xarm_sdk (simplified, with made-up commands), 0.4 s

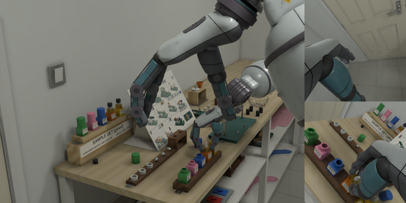R 573 -401 83, 0 0 -100, 99 -13 0, 22, tips 19 36 153, 34 76 154, 9 80 154. L 699 398 518, 0 0 -100, -100 0 0, 119, tips 21 14 152, 30 -130 154, 6 -130 154. Base. Camera 731 994 733, 4 -95 -31, -100 -3 -3
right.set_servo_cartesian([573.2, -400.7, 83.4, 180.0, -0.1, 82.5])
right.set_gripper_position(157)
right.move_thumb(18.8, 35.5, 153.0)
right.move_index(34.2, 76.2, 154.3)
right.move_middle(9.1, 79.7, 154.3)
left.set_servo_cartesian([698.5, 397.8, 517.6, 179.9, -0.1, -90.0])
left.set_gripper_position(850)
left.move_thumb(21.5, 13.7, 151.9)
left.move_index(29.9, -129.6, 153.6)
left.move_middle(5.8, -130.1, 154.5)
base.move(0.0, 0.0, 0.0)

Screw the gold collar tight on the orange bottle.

right.set_servo_cartesian([573.6, -400.3, 83.0, 179.6, 0.0, 55.6])
right.set_gripper_position(38)
right.move_thumb(24.9, 58.2, 146.3)
right.move_index(32.1, 67.2, 151.2)
right.move_middle(8.1, 68.1, 149.4)
left.set_servo_cartesian([698.7, 397.6, 517.5, 179.9, -0.1, -90.0])
base.move(0.0, -0.1, 0.0)
